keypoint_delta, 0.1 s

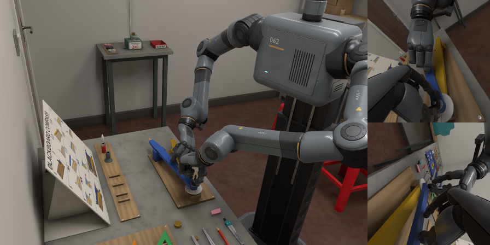R 11 713 964, -53 78 -33, 38 -13 -92, 13, tips 16 26 123, 25 68 125, 6 44 75, -13 40 67. L 72 705 857, 0 100 -1, 64 -1 -77, 14, tips 17 -25 124, 25 -68 125, 6 -44 75, -13 -41 67. Camera 791, 3 49 87, 100 -6 0

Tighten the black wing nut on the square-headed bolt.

R498508500501503506504502498t508499501i500505501m500500500r500500500 L499509498503500498498500505t500500500i500500500m500500500r500500500
